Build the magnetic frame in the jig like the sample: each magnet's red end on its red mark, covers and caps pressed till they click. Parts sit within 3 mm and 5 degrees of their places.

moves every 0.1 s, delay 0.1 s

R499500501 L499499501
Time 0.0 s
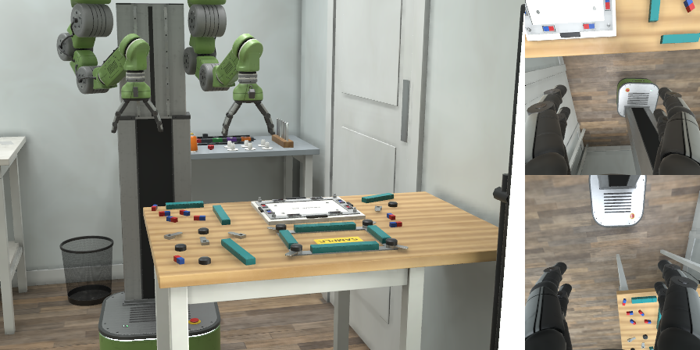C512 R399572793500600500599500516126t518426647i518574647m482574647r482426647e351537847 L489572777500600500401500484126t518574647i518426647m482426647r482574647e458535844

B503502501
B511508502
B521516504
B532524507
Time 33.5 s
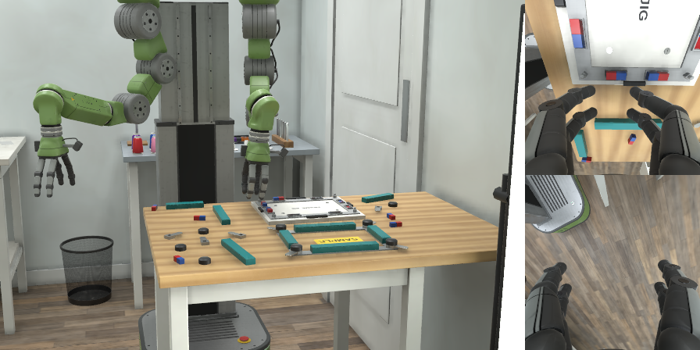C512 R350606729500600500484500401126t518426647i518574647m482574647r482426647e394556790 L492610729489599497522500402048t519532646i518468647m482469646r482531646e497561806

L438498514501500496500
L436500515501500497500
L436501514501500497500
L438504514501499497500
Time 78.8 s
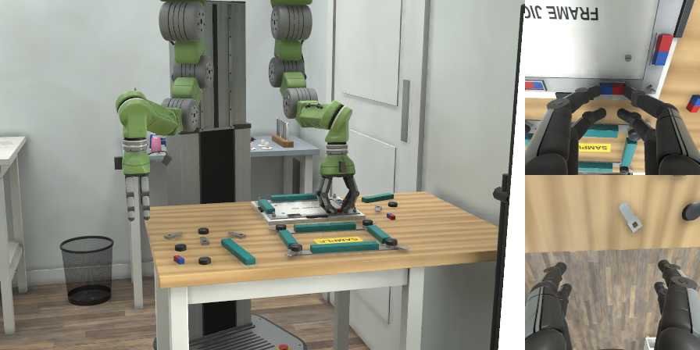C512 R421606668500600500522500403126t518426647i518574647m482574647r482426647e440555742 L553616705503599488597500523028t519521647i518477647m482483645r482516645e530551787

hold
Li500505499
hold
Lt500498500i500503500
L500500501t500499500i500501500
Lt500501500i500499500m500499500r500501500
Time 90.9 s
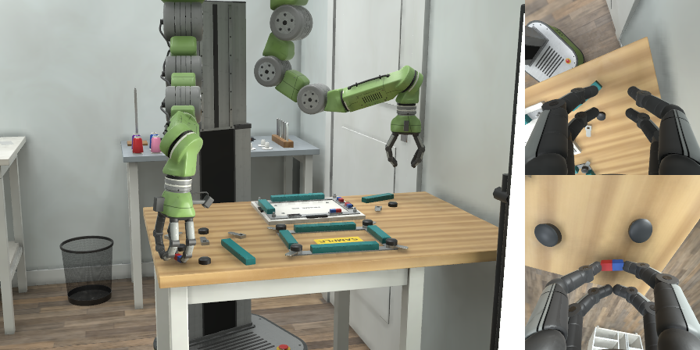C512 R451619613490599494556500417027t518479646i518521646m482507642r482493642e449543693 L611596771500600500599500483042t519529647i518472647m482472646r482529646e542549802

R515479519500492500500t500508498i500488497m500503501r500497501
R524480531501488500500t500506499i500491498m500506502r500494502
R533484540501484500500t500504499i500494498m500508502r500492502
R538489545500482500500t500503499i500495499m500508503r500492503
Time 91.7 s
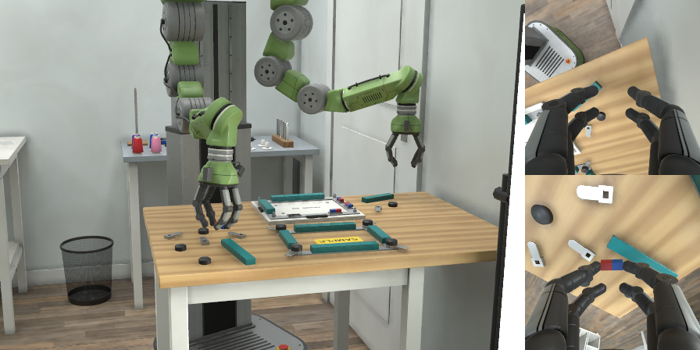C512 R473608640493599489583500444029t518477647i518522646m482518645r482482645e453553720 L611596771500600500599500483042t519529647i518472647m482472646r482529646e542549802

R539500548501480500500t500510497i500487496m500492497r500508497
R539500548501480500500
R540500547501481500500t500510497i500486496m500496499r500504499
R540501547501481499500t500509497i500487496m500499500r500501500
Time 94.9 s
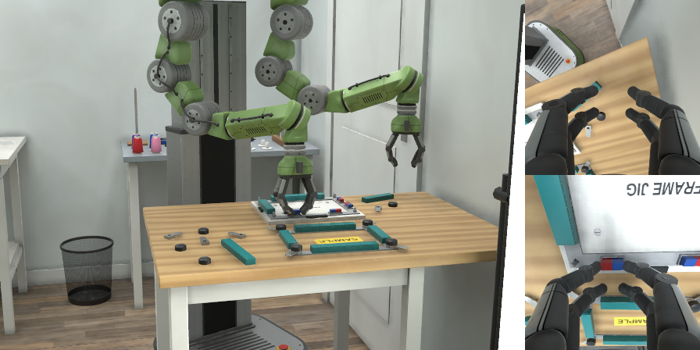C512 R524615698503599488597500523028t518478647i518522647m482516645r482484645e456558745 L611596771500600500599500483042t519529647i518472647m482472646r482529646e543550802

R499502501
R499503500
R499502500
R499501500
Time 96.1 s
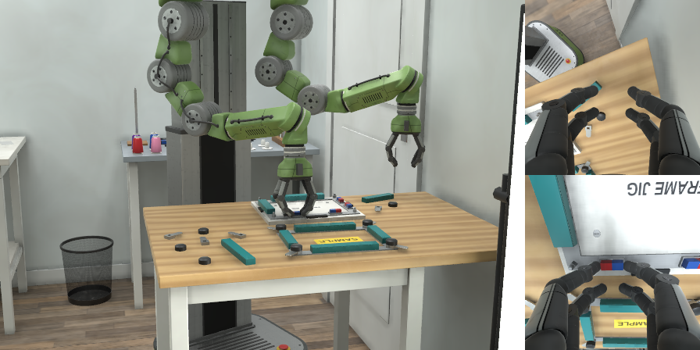C512 R524617698503599488597500523031t518476647i518524647m482517645r482483645e456559745 L611596771500600500599500483042t519529647i518472647m482472646r482529646e543550802

R499489500t500494500i500506500m500507501r500493501
R498486498t500493500i500508500m500512501r500488501
R492486490501499500500m500511501r500489501
R485487479502498501500m500508501r500492501
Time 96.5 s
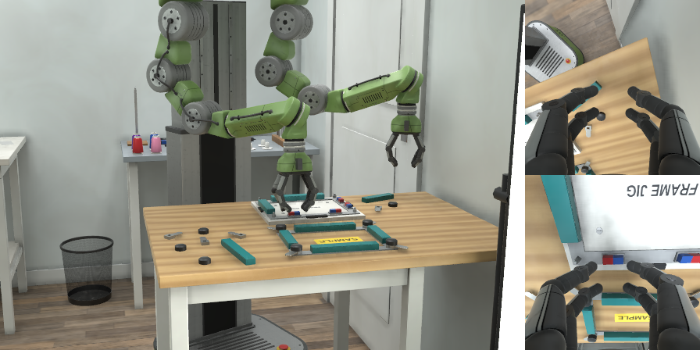C512 R523613698503599488597500524041t518471647i518528647m482523646r482477646e456558745 L611596771500600500599500483042t519529647i518472647m482472646r482529646e543550802

R475492465502497501500
R468495453502496501500
R464498446503496501500m500501500r500499500
R462499443503496501500m500501500r500499500
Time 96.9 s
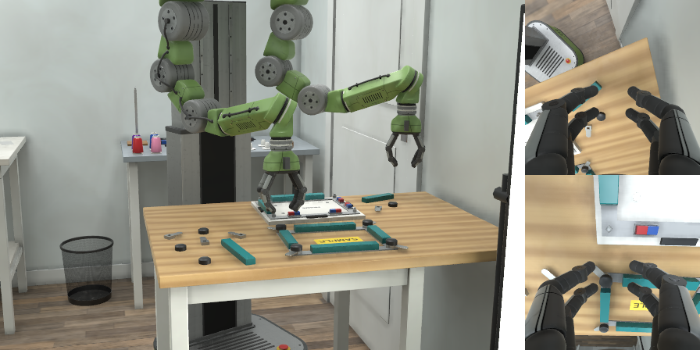C512 R512609681502600492596500529048t518468647i518532647m482531647r482469647e456556741 L611596771500600500599500483042t519529647i518472647m482472646r482529646e543550802

R461500443502496501500
R461500444502496502500e504488466
R462501445502496502500e503486461
R464502446502496501500e502486459
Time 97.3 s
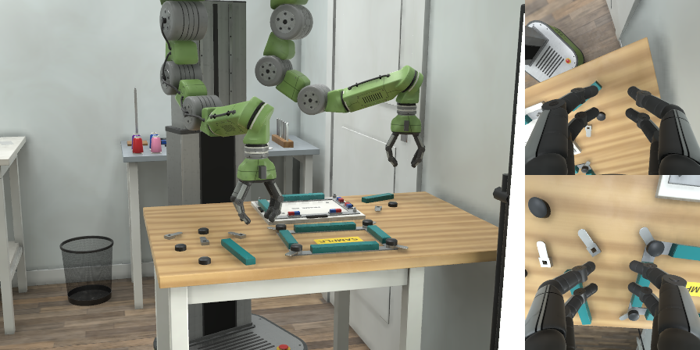C512 R496609656501600497594500534048t518468647i518532647m482532647r482468647e458552728 L611596771500600500599500483042t519529647i518472647m482472646r482529646e542550802

R469507454502496501500e500489462
R476511465501497501500e500490470
R485513480e500496482
R494513492
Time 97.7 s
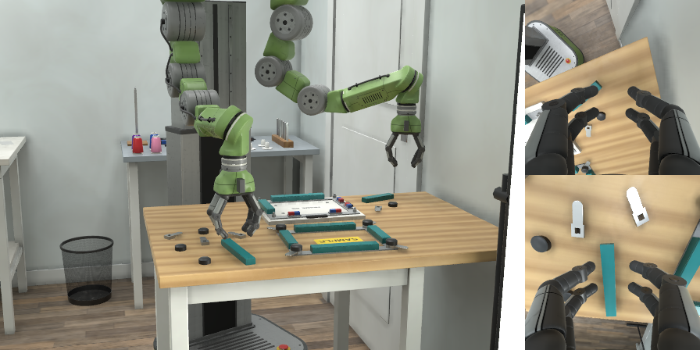C512 R484613638500600501592500539048t518468647i518532647m482532647r482468647e458547712 L611596771500600500599500483042t519529647i518472647m482472646r482529646e542550802

R498511499
R500507500
R500503501
R500501501
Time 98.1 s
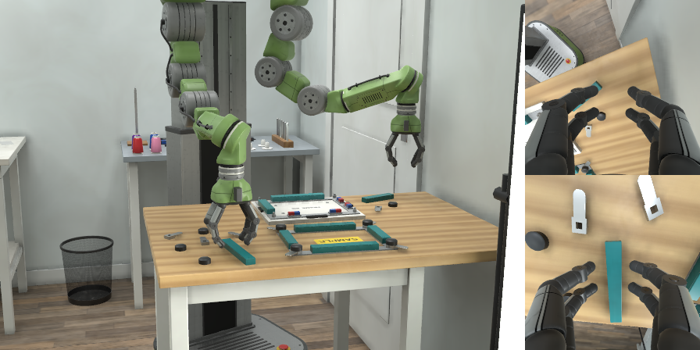C512 R483617637500600500592500539048t518468647i518532647m482532647r482468647e458548710 L611596771500600500599500483042t519529647i518472647m482472646r482529646e542550802

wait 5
R500499501
hold
hold
hold
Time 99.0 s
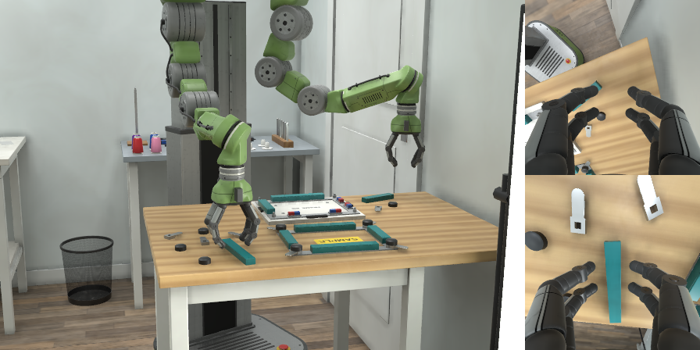C512 R483618637500600500592500539048t518468647i518532647m482532647r482468647e458548710 L611596771500600500599500483042t519529647i518472647m482472646r482529646e542550802

R501505500500499500500t500507500i500494500m500494500r500506500
R502509499t500512500i500489500m500489500r500511500
R502507499500499500500t500513499i500488500m500488500r500512500
R501503499t500506499i500488500m500489500r500511500
Rt500505500i500495500m500495500r500505500
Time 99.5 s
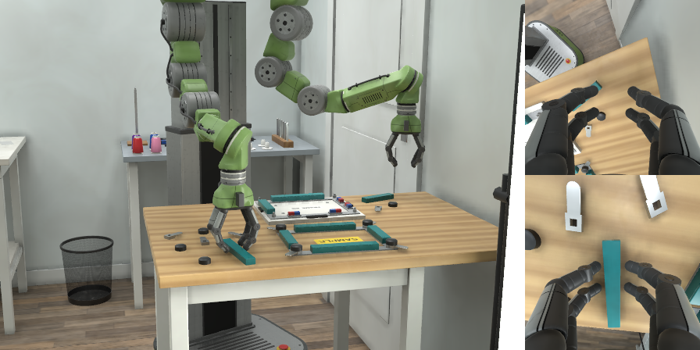C512 R484620637499600500592501540029t518479647i518524647m482523647r482477647e458548709 L611596771500600500599500483042t519529647i518472647m482472646r482529646e542550802

Ri500495500m500496500r500504500
Rt500510497i500487495m500487495r500513495
Rt500518491i500473487m500473487r500526487
R499500501t500520490i500471485m500471485r500528485
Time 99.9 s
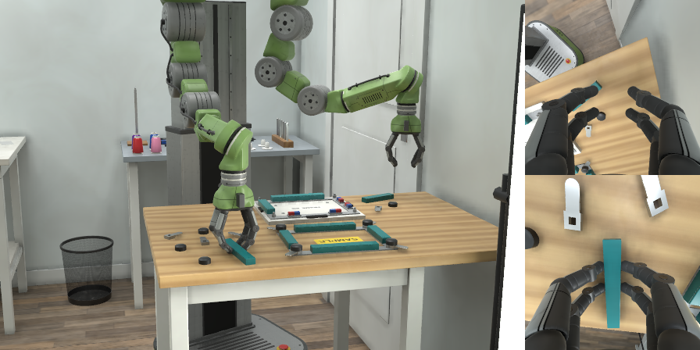C512 R484621637499600500592501540020t518482647i518518647m482518647r482482647e458548709 L611596771500600500599500483042t519529647i518472647m482472646r482529646e542550802

R499499501t500516493i500476489m500476489r500523489
R499496501t500515494i500477490m500477490r500522491
R500491501t500515493i500476489r500522490
R502486504500498500500
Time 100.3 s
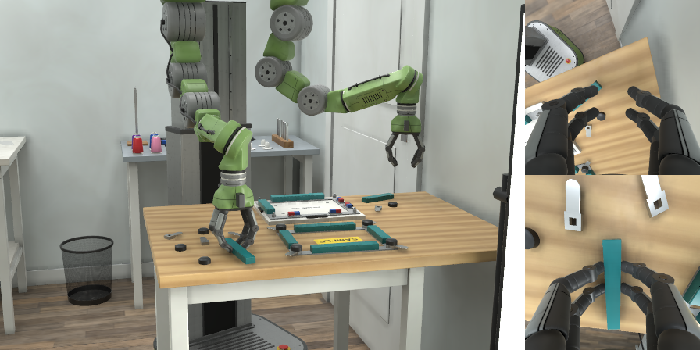C512 R484620637499600500592501540018t518484646i518517646m482517646r482483646e458548709 L611596771500600500599500483042t519529647i518472647m482472646r482529646e542550802

R505482508500495500500
R512481519500489500500
R520481532500482500500t500516493m500476489r500523490
R527485541500477500500i500475488m500475488r500524489
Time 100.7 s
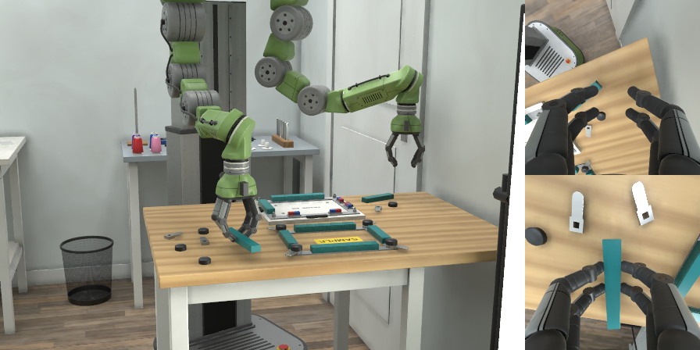C512 R487614641500600500588501548018t518483646i518517646m482517646r482483646e458547713 L611596771500600500599500483042t519529647i518472647m482472646r482529646e542550802

R531489546501473500500
R533494549501471500500
R533498549501471500500
R532500549501472500500
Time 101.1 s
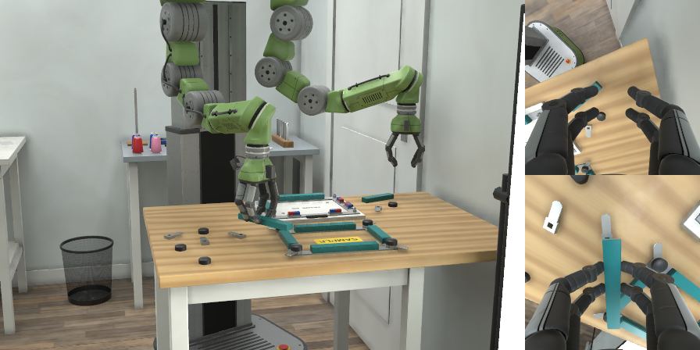C512 R500609660499600499563501577018t518483646i518517646m482517646r482483646e459549726 L611596771500600500599500483042t519529647i518472647m482472646r482529646e543550802

R532500549501472499500
R532500549501471499500
R532500548501471500500
R532500548501472500500
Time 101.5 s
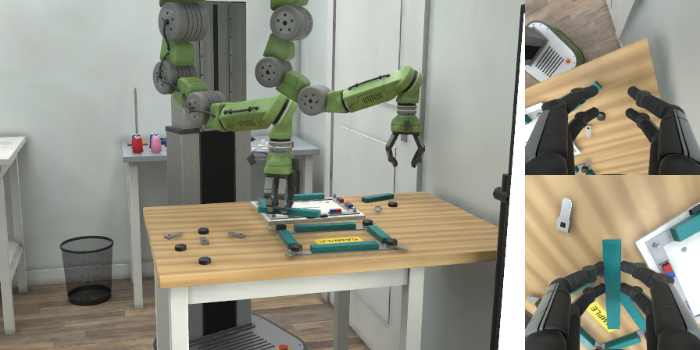C512 R514609681499600499525501597018t518483646i518517646m482517646r482483646e460550736 L611596771500600500599500483042t519529647i518472647m482472646r482529646e543550802

R531501546501473499500
R526503539501477499500e505498509
R520505531501482499500e505498506
R512507518500489499500e503500503
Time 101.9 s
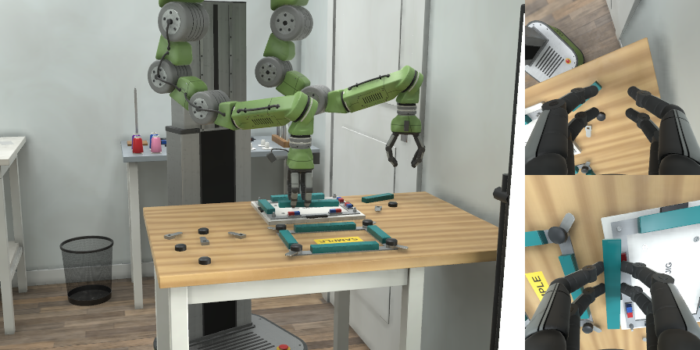C512 R527609700499600499486500599018t518483646i518517646m482517646r482483646e462550741 L611596771500600500599500483042t519529647i518472647m482472646r482529646e543550802

R503508508
R500505502
R499503500501500499500
hold
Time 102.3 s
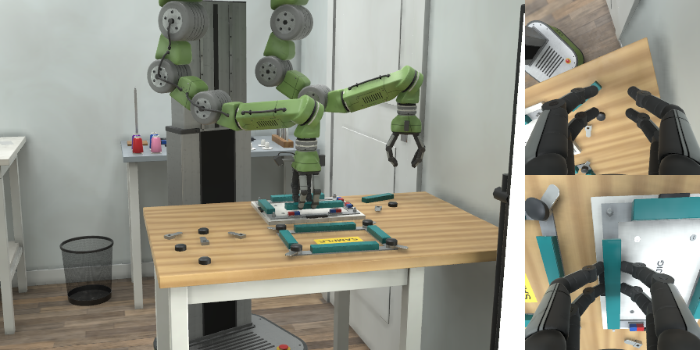C512 R531612705500600499477501597018t518483646i518517646m482517646r482483646e463550742 L611596771500600500599500483042t519529647i518472647m482472646r482529646e543550802

R499500500
hold
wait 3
R498500500
R498500499
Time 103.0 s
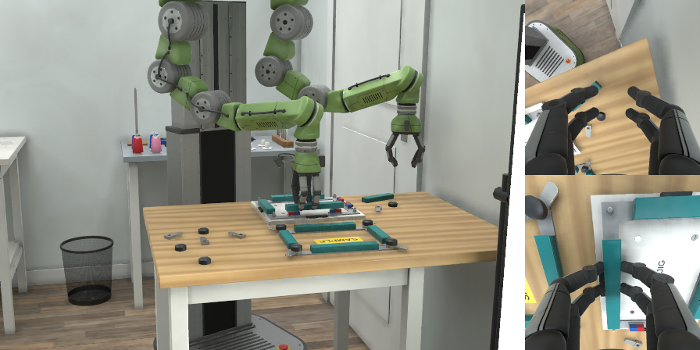C512 R531613705500600500477500597018t518483646i518517646m482517646r482483646e463550742 L611596771500600500599500483042t519529647i518472647m482472646r482529646e543550802

hold
hold
hold
R500501501
R500502501500499500500
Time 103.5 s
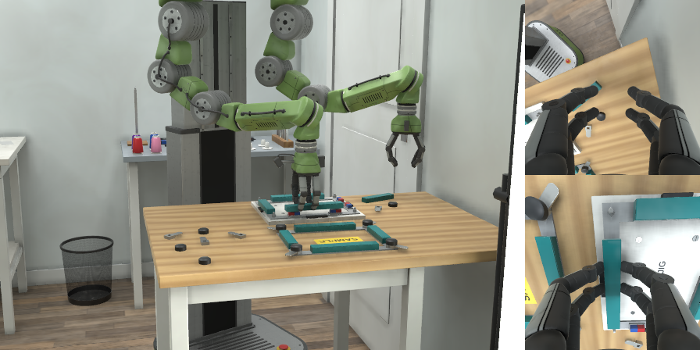C512 R530613704500600500477500597018t518483646i518517646m482517646r482483646e463550742 L611596771500600500599500483042t519529647i518472647m482472646r482529646e543550802

R500504501
R500506501
R499506501
R499505500t500517492
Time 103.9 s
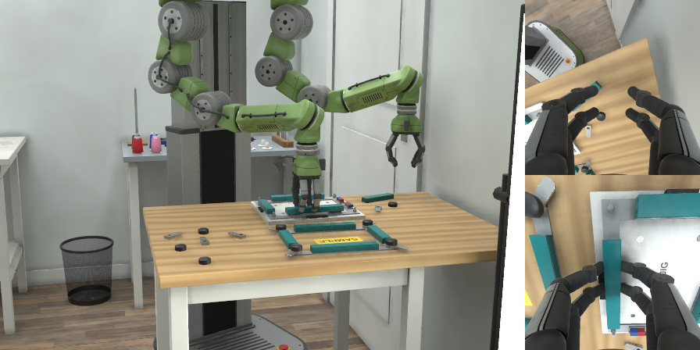C512 R531616705500600500476500597018t518483646i518517646m482517646r482483646e463551742 L611596771500600500599500483042t519529647i518472647m482472646r482529646e543550802

hold
R498501500
hold
hold
R499500500
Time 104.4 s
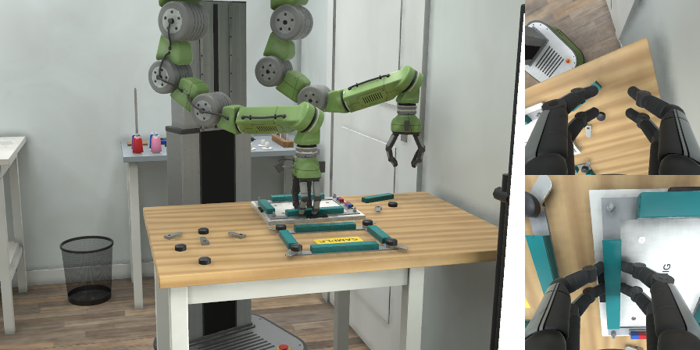C512 R531617705500600500476500597018t518484646i518517646m482517646r482483646e463551742 L611596771500600500599500483042t519529647i518472647m482472646r482529646e543550802

hold
Rt500513495i500480492m500481492r500519493
R499500501t500505498i500493498m500493498r500507498
R499501501t500499500i500501500m500501500r500499500
Rt500499500i500501500m500501500r500499500
R499500500t500498500i500501500m500501500r500498500
R499497500t500498500i500502500m500502500r500497500
R499493500t500495500i500505500m500505500r500494501
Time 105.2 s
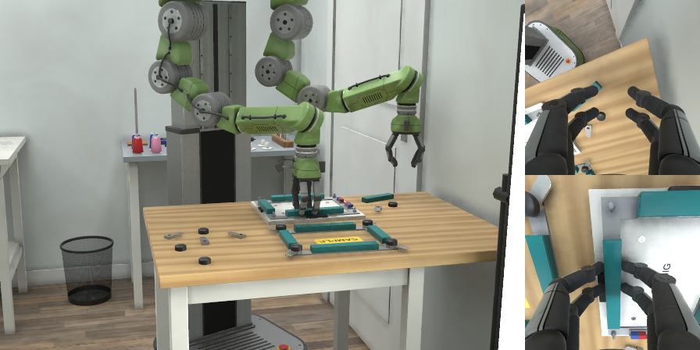C512 R531617705500600500476500597022t518481646i518520646m482519646r482482646e463551742 L611596771500600500599500483042t519529647i518472647m482472646r482529646e543550802

R499488500t500495500m500505500r500494500
R499486501
R499486501r500498500
R499488500i500501500
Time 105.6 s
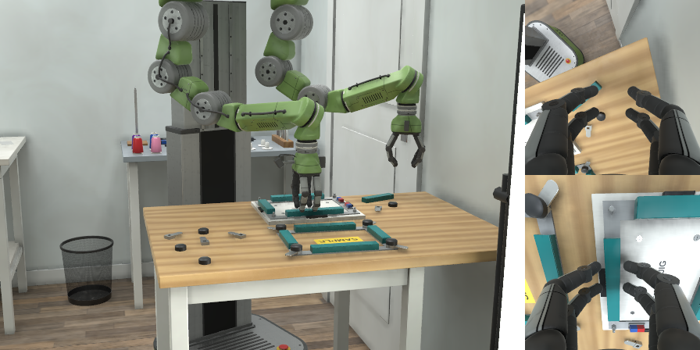C512 R531613705500600500476500597032t518476646i518524647m482524646r482476646e463550742 L611596771500600500599500483042t519529647i518472647m482472646r482529646e543550802

R499491500t500499501
R499495500
hold
hold
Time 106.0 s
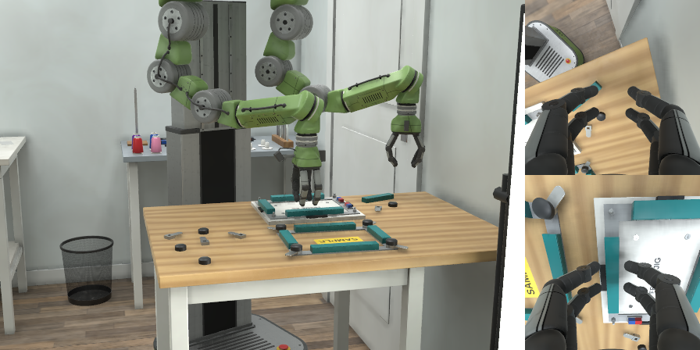C512 R531609705500600500476500597033t518475646i518525647m482525646r482475646e463549742 L611596771500600500599500483042t519529647i518472647m482472646r482529646e543550802

hold
Rt500498500i500503501m500503501r500497501
Rt500486504i500514504m500515504r500486504
Rt500470504i500532504m500532504r500468504
Rt500462501i500539500m500542500r500458500
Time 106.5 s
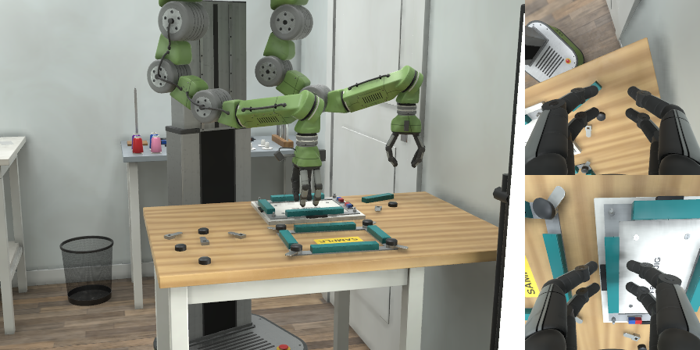C512 R531609705500600500476500597049t518467649i518532649m482532649r482468649e463549742 L611596771500600500599500483042t519529647i518472647m482472646r482529646e543550802

Rt500467497i500536496m500536496r500464497
Rt500480496
Rt500488496
Rt500494498i500504499
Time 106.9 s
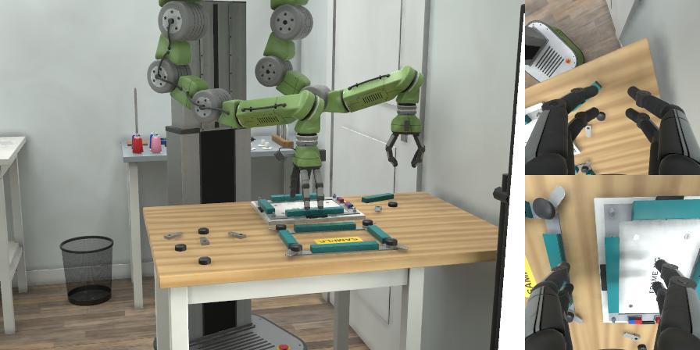C512 R531609705500600500476500597126t518429648i518571647m482572647r482428648e463549742 L611596771500600500599500483042t519529647i518472647m482472646r482529646e543550802

hold
Rt500500501
Rt500506500i500498500m500497500r500501499
R497499499500501500500t500512500i500492500m500492500r500507499
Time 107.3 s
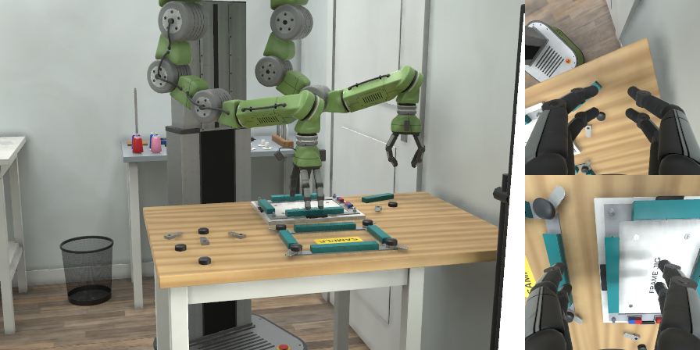C512 R531609705500600500476500597126t518425647i518574647m482574646r482427647e463549742 L611596771500600500599500483042t519529647i518472647m482472646r482529646e543550802

R494499497500502500500t500512500i500488500m500488500r500511500
R488500492500506500500t500510500i500489500m500488500r500511500
R481500487500511500500t500507500i500489500m500489500r500511500
R475499482499514500500t500506500i500489500m500488500r500511500
